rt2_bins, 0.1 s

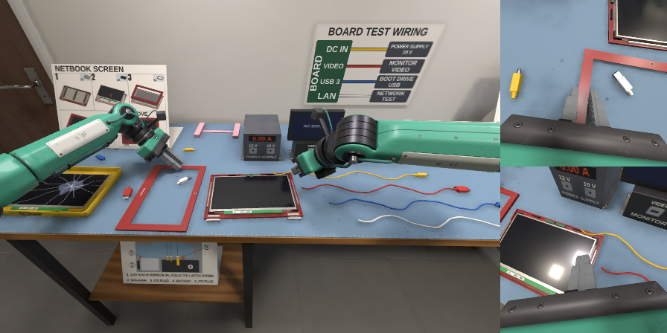R 609 -123 936, 53 34 -78, 54 -84 0, 0. L 720 248 869, -2 -62 -78, -100 3 0, 17. Base. Head 0 38. Camera 142 1 1310, 79 1 -61, 1 -100 0

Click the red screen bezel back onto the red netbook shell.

0 128 128 128 128 128 128 255 128 128 134 128 128 128 255 128 128 128 128 128
